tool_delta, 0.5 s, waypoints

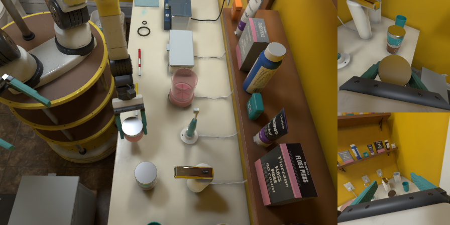R -295 490 223, 87 25 -42, -44 2 -90, 110. L -92 838 347, 16 71 -69, -97 0 -23, 79. Camera 939, 5 88 47, 100 -5 0

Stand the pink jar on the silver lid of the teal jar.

R500500500500500500500 L604495474503500497490
